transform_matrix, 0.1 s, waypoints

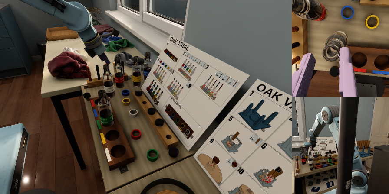R 571 200 191, 41 11 -91, 27 -96 0, 35. Base. Camera 460 -444 477, 33 73 -60, 91 -41 1
matrix: 0.872 0.268 0.409 0.571 0.244 -0.964 0.109 0.200 0.423 0.004 -0.906 0.191; gripper: 0.035
base: 0.000 0.000 0.000

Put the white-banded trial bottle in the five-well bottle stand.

matrix: 0.872 0.267 0.409 0.570 0.244 -0.964 0.110 0.199 0.424 0.004 -0.906 0.191
